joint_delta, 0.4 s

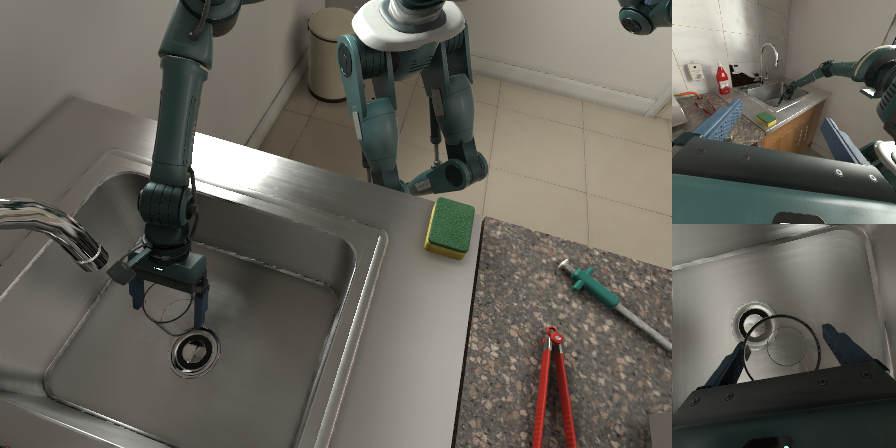R joints 44 81 -87 53 -76 25 14, 355 -757 702, 34 -32 -88, -68 -73 1, 102. L joints 40 38 -19 109 123 -69 125, 422 84 1094, -6 -100 -7, -99 7 -14, 110. Torso joints 336. Camera 683 -651 1367, -46 30 -84, 46 89 7

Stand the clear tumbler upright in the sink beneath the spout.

R496501503499514497489467
